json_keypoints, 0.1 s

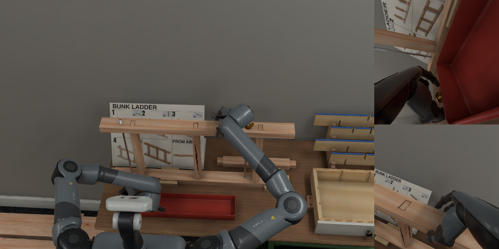R 639 -222 351, 0 35 -94, 100 -2 -1, 32, tips 17 15 123, 27 81 125, 6 45 64, -14 43 57. L 493 172 22, -7 64 -76, -96 -25 -12, 34, tips 17 -12 123, 27 -81 125, 6 -44 75, -13 -40 67. Base. Camera -588 -267 1692, 68 9 -73, 8 -100 -5
{"right": {"points": [639.3, -264.6, 463.6, 613.4, -221.6, 351.6, 665.2, -222.5, 351.2], "thumb": [16.8, 14.8, 123.4], "index": [26.7, 81.4, 125.0], "middle": [5.6, 44.8, 63.6], "ring": [-13.5, 42.7, 56.5]}, "left": {"points": [501.2, 95.3, 114.2, 466.5, 165.5, 19.3, 518.6, 178.9, 25.6], "thumb": [16.8, -11.7, 123.3], "index": [26.7, -81.1, 124.8], "middle": [5.6, -43.7, 75.2], "ring": [-13.1, -40.2, 66.8]}, "base": [0.0, 0.0, 0.000]}

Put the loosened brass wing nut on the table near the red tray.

{"right": {"points": [639.7, -264.3, 463.6, 621.4, -221.5, 351.5, 657.7, -222.1, 351.2], "thumb": [21.0, 47.8, 115.4], "index": [23.7, 48.7, 116.9], "ring": [-13.4, 42.8, 56.5]}, "left": {"points": [501.6, 95.6, 111.0, 467.5, 166.1, 16.2, 519.7, 179.0, 22.4], "thumb": [16.7, -12.2, 123.3], "index": [26.7, -80.7, 124.8], "middle": [5.6, -44.1, 75.1], "ring": [-13.1, -40.2, 67.3]}}
